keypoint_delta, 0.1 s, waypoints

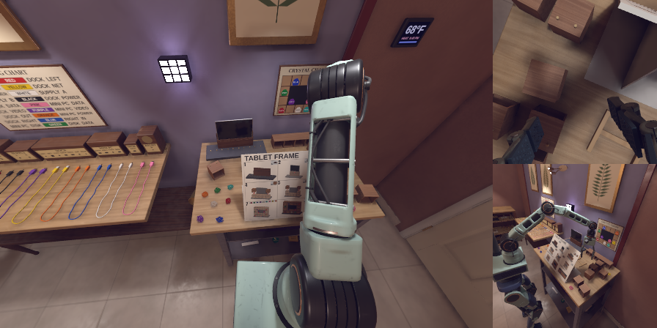R 382 520 566, 12 99 -12, -73 0 -68, 81. Base. Camera 705, 0 74 67, 100 0 0

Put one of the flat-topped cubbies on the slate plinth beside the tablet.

R557543499504502465463502531 B500501500
